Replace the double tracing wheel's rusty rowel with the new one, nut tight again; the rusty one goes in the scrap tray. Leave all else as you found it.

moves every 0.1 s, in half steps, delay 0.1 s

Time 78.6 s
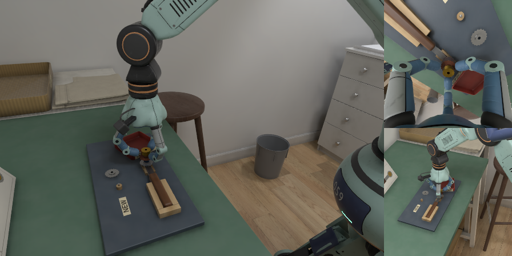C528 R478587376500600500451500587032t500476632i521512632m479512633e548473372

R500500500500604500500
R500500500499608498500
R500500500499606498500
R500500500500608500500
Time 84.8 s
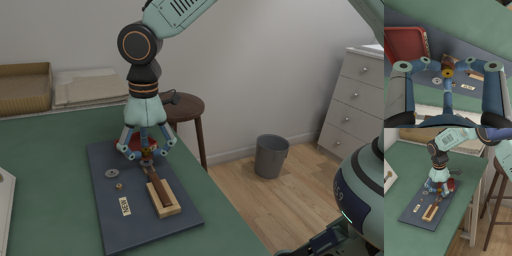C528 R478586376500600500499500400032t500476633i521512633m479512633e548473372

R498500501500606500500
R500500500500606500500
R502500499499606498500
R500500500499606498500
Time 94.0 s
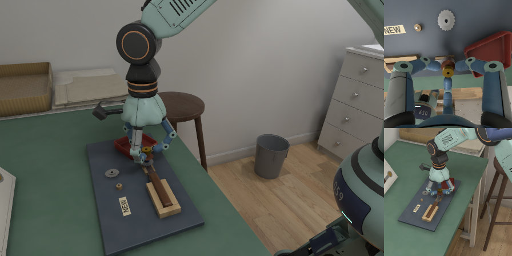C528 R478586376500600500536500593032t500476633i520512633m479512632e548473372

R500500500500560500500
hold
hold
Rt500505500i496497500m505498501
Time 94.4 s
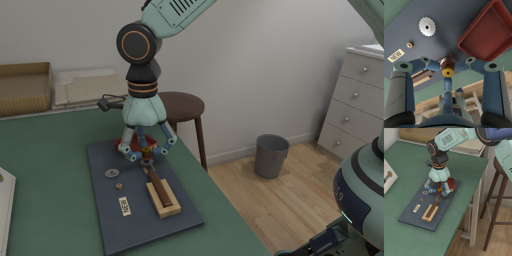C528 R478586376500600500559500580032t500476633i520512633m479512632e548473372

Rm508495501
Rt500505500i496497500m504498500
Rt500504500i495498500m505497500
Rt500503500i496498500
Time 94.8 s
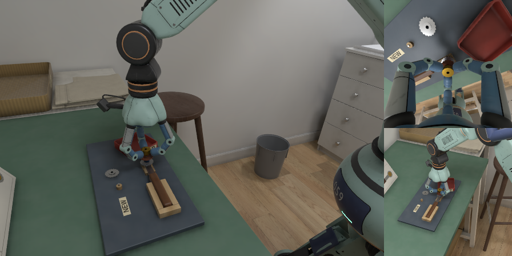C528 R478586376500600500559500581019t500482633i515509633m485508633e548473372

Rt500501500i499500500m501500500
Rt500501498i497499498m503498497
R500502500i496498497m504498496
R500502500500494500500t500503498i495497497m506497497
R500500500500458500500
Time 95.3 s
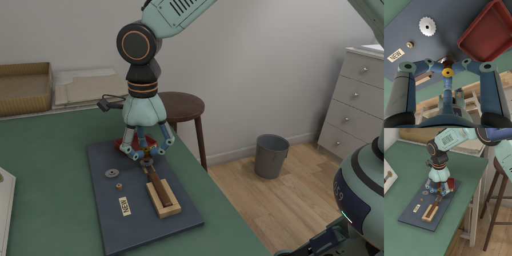C528 R478586376500600500558500582017t500483632i514508632m486508632e548473372

R500500500500418500500m505498498
R500500500500398500500
R500500500500396500500m505498497
R500500500500396500500i495497497
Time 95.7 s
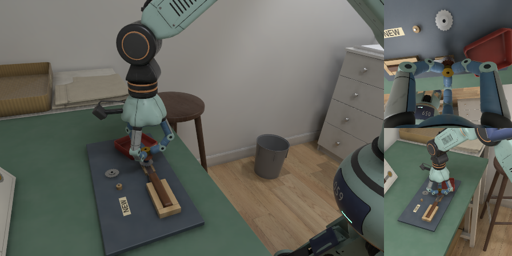C528 R478586376500600500502500600017t500483632i514508632m486508633e548473372

R502500499500396500500
R502500499500394500500
R500500500500396500500
R500500500500396500500
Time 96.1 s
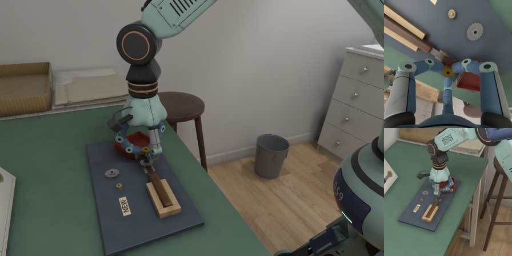C528 R478586376500600500431500572017t500483632i514509632m486508633e548473372

R499500498500396500500
R499500498500398500500
R500500500500394500500
R502500499500396500500
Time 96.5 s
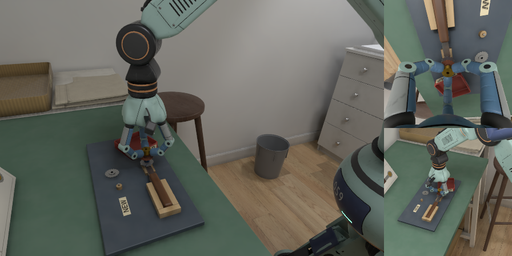C528 R477586376500600500400500493017t500483632i514508632m486508633e548473372

R502500499500396500500
R500500500500396500500
R500500500500394500500i496496498
R500500500500396500500
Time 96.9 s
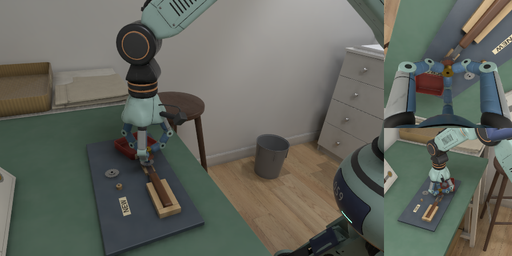C528 R478586376500600500427500431017t500483632i514508632m486507633e548473372

R500500500500396500500
R500500500500398500500
R500500500501396502500
R500500500499396503500
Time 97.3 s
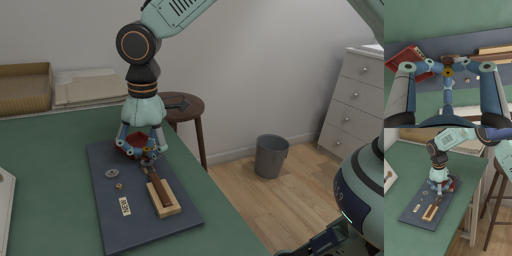C528 R478586376500600500506500400017t500483632i514508633m486508632e548473372

R500500500500394500500
R500500500500394500500
R500500500500396500500
R501500502500398500500
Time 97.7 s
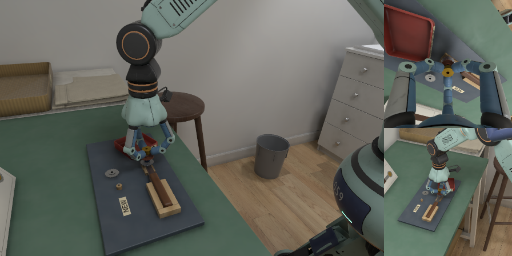C528 R478586376500600500569500427017t500483632i514508633m486508633e548473372

R498500501501402502500
R498500501501438502500
R500500500
Rt500502499i496496497
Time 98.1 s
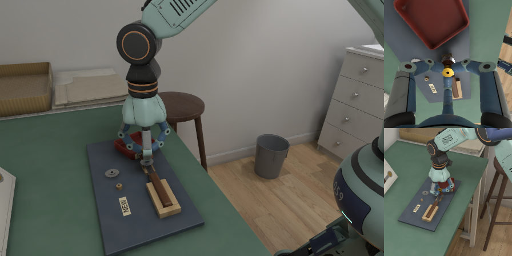C528 R478586376500600501597500475017t500483632i514508633m486508633e548473372

Ri497497497m504499498
Rt500501500i498498498m503499499
Ri499499500m501500500
R500498500500506500500t500499500i501501501m499500500
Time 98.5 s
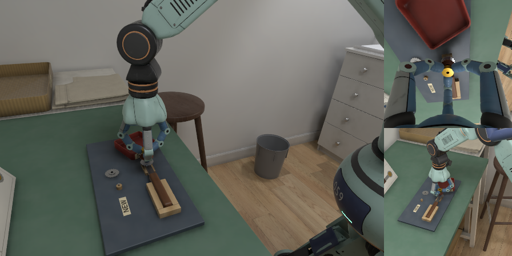C528 R478586376500600500597500474018t500483633i515508633m486508633e548473372

R500498500499544498500t500497499i502502500m497502499
R500500500499584498500t500495499i504503499m496502499
R500500500500602500500t500493500i506504499m494504500
R500500500500608500500t500496500i505503500
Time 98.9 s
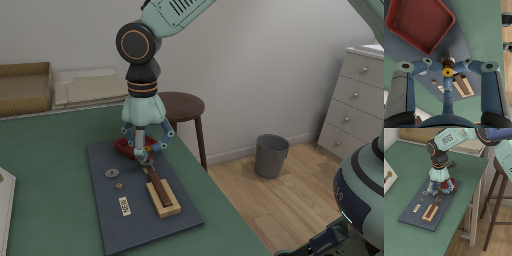C528 R478586376500600500564500423030t500476632i520511632m481511633e548473372

R500500500500606500500i502501500
R500500500500606500500
R500500500500604500500
R500500500499606498500
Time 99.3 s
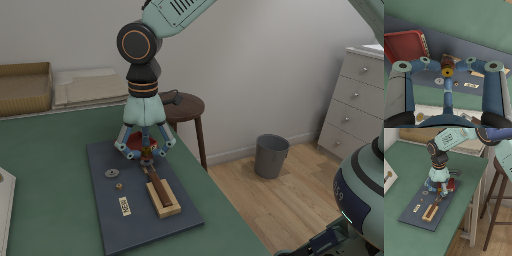C528 R478586376500600500500500400032t500476632i521512632m479512633e548473372

R500500500499608498500
R500500500500608500500
R500500500500604500500
R500500500500606500500
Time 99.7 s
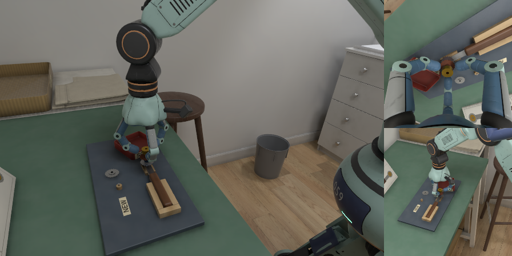C528 R478586376500600500421500438032t500476632i521512632m479512633e548473372

R500500500500606500500
R500500500500608500500
R500500500500606500500
R500500500500606500500
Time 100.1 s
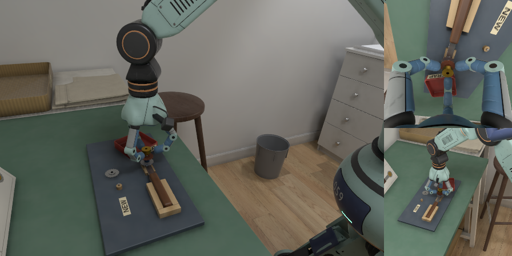C528 R478586376500600501400500505032t500476632i521512632m479512633e548473372

R500500500498604501500
R500500500498606501500
R500500500499608498500
R500500500499606498500
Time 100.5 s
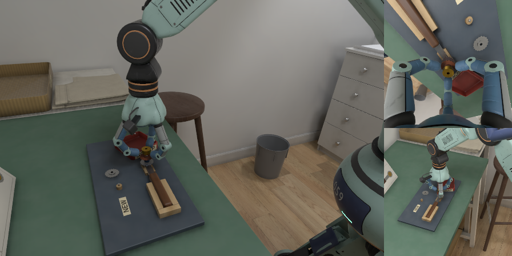C528 R478586376500600500433500575032t500476632i521512632m479512633e548473372

R500500500500608500500
R500500500500606500500
R500500500500606500500
R500500500500608500500
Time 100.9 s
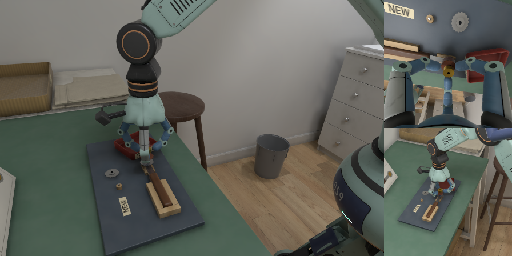C528 R478586376500600500518500598032t500476632i521512632m479512633e548473372

R500500500500608500500
R500500500499606498500
R500500500499606498500
R500500500500600500500
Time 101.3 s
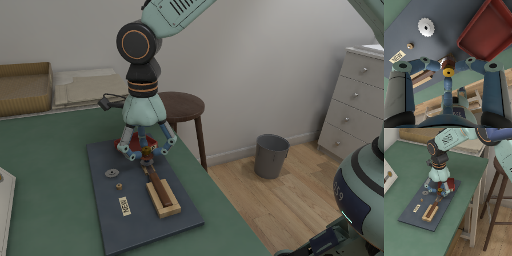C528 R478586376500600500583500556032t500476632i521512632m479512633e548473372

R500500500502560499500
R500500500502522499500
R500500500500504500500
Rt500506500i496498500m505497499
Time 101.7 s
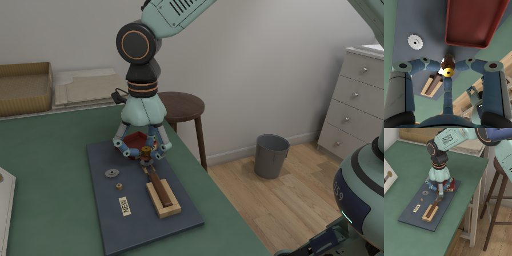C528 R478586376500600500592500540032t500476632i521512632m479512633e548473372

hold
R500502500m505497500
Rt500503500i496498500m504498500
Rt500503500i496498500m504498500
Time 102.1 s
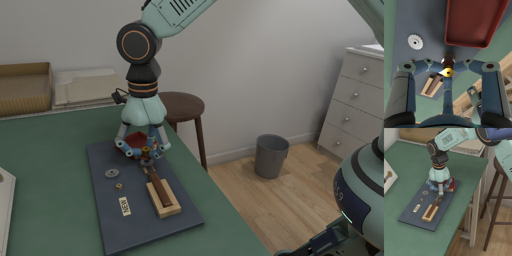C528 R478586376500600500592500540021t500482632i517510632m484509633e548473372

Ri496497500m503498500
Rt500499500i499499499m501499499
Rt500501498i497498497m503498497
R500500500500492500500t500502498i496498497m504498497
R500500500500456500500m505498498
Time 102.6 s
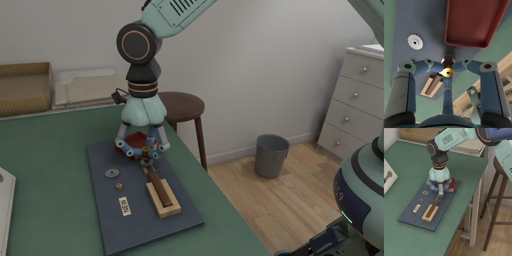C528 R478586376500600500591500542018t500483632i515508632m486508632e548473372

R500500500500416500500t500503499i496498498
R500500500500396500500
R500500500500392500500i496497498
R500500500500394500500
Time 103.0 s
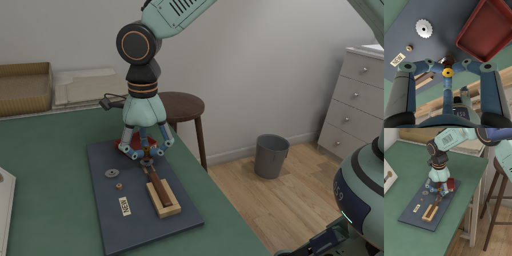C528 R478586376500600500551500586017t500483632i515509632m486507632e548473372

R500500500499392503500
R500500500498394501500
R500500500500392500500
R500500500500392500500
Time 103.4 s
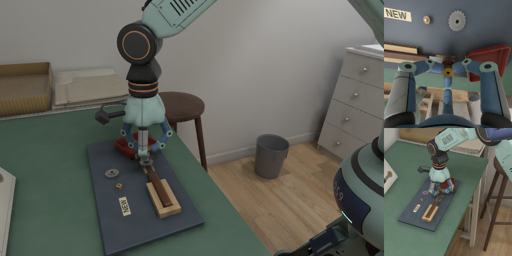C528 R478586376500600500464500593017t500483632i515509632m486507632e548473372

R500500500500392500500
R500500500501396502500
R500500500501396502500
R500500500500394500500
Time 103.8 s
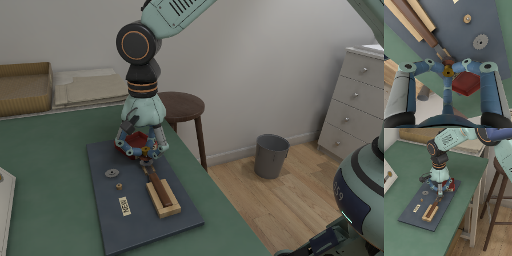C528 R478586376500600500408500539017t500483632i515509632m486507632e548473372

R500500500500392500500
R499500498500394500500
R502500499500394500500
R502500499500394500500
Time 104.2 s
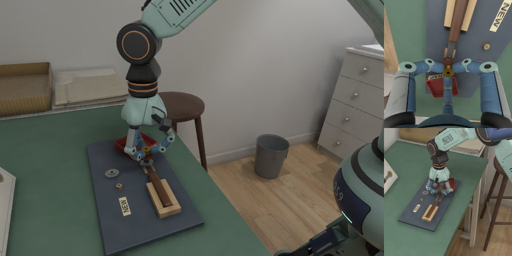C528 R478586376500600500408500461017t500483632i514509632m486507632e548473372

R500500500500392500500
R499500498500394500500
R500500500501394502500
R500500500501394502500
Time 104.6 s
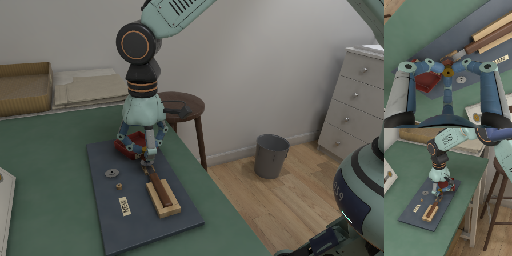C528 R478586376500600500465500406017t500483632i515508632m486507632e548473372

R500500500500394500500
R500500500500392500500
R500500500500394500500
R500500500501394502500
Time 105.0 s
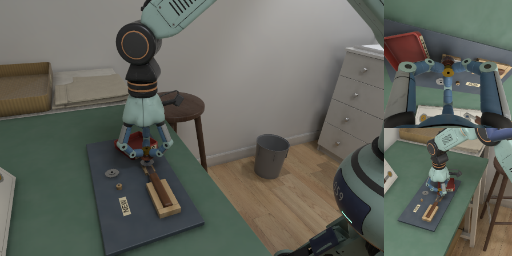C528 R478586376500600500533500406017t500483632i515508632m486508632e548473372

R500500500501392502500
R500500500500394500500
R500500500500400500500
R500500500500440500500
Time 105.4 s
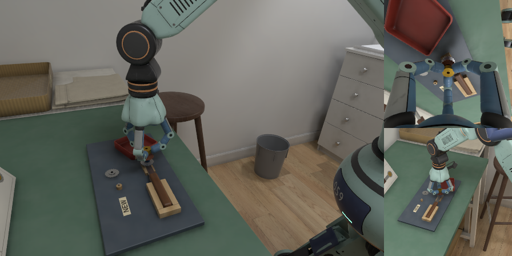C528 R478586376500600500591500459017t500483632i515508632m486508632e548473372

hold
R500500500500496500500
hold
hold
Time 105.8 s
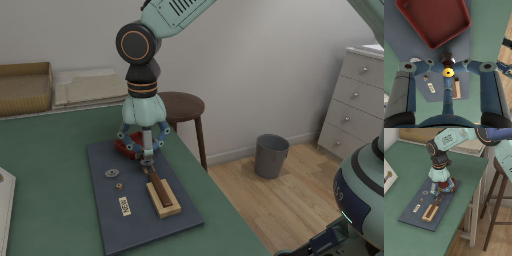C528 R478586376500600500597500476017t500483632i515508632m486508632e548473372

R500496500
R500492500
R500488500
R500486500
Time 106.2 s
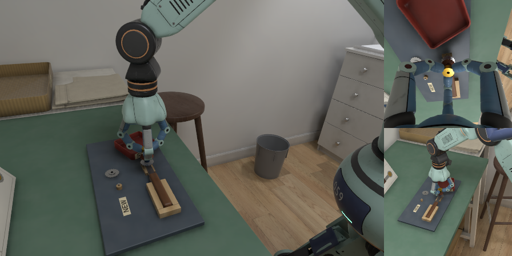C528 R478585376500600500597500476017t500483632i515508632m486508632e548473372

R500490500
hold
hold
R497496490500516500500
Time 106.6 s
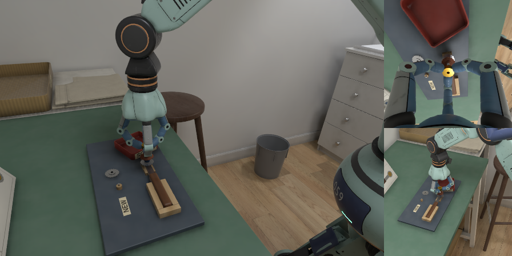C528 R478583376500600500597500476017t500483632i515508632m486508632e549472372

R494492477500534500500
R491492454500558500500
R488496439500578500500t500501500i496496497m505499497
R485500427500590500500
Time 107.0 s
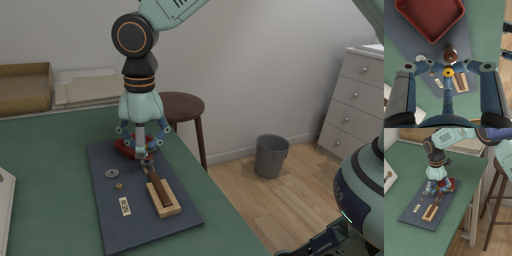C528 R476582367500600500579500439017t500483632i515508632m487508632e548472368

R484502425500592500500
R485504429499588498500
R487506441499576498500
R492522456498562501500t500503498i495498497m503499498
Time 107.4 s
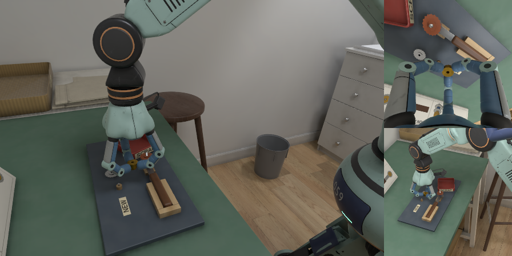C528 R473582354501600500533500406017t500482633i516507632m487508632e546476361

R496538474498544501500
R499550490500522500500
R499548498500506500500
R500540500
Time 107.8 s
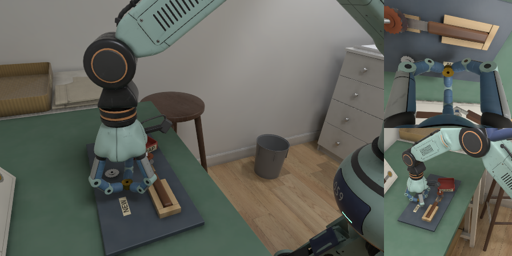C528 R472592349501600500507500400017t500483632i515508632m487508632e542481359

R500526500
R500514500
hold
hold
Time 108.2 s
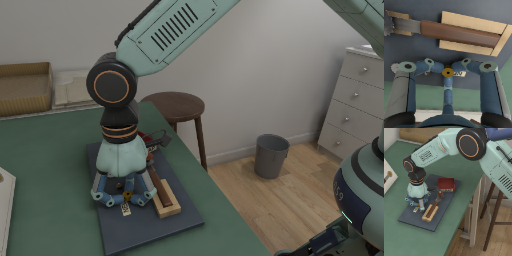C528 R472596349500600500507500400017t500483632i515508632m487508632e541483359

Rt500501500i497499499m502499500
Rt500500501i500499500m501500500
Rt500498500i502501500m498501500
Rt500496500i504502500m496502500
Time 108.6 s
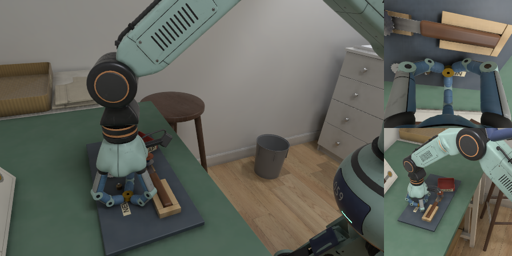C528 R472596349500600500507500400019t500482632i516508633m486508632e541483359

Rt500492501i506504500m492504500
Rt500494500m493504500
hold
Ri501501500
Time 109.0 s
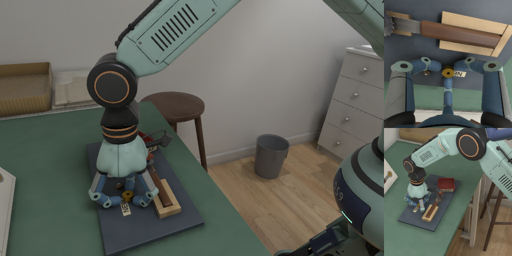C528 R472596349500600500507500400032t500476633i521511633m479512632e541483359

hold
hold
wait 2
R500486500
R500472500t500496501i503502500m497502501
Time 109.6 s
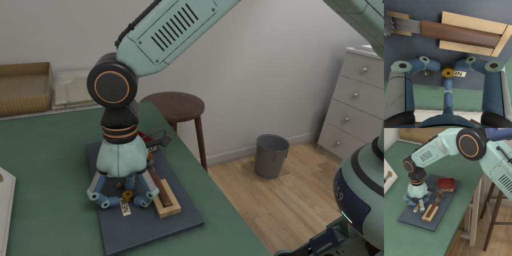C528 R472594349500600500507500400034t500475632i522512633m478513632e541482359

R500456500
R501448502t500497500i503502500
R502450514
R505464528m499500500
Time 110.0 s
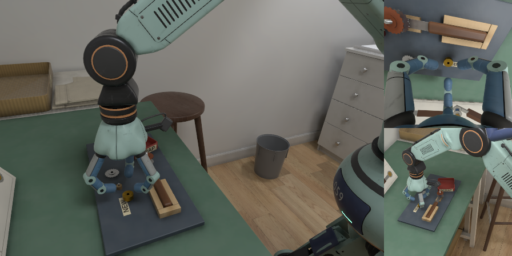C528 R472583351500600500507500400041t500471632i525514633m475514633e545477360

R510480549500502500500
R514494569
R515498579
R517500579
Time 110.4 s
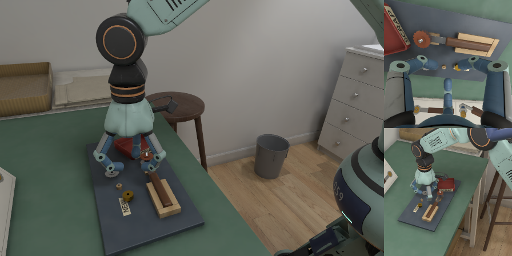C528 R475582363500600500506500400042t500471632i525514633m475514633e548473367

R513502565
R511506553
R507510534
R504512520
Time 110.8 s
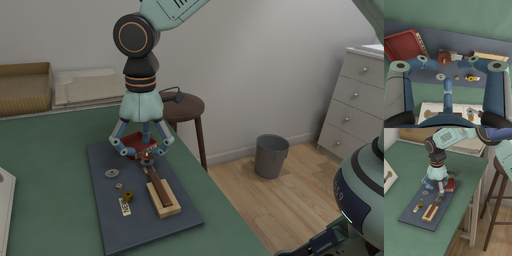C528 R478583375500600500506500400042t500471632i525514633m475514633e549472372

R502510506
R501504502
hold
hold
R500510500
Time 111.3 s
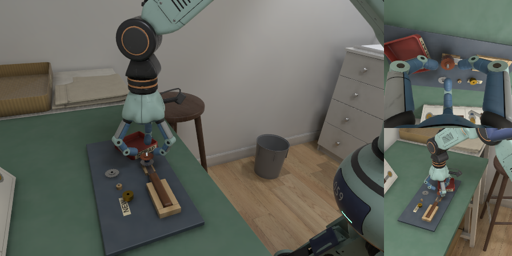C528 R478584376500600500506500400042t500471632i525514633m475514633e548472372

R502520499
R503524501
R503520501
R500510500
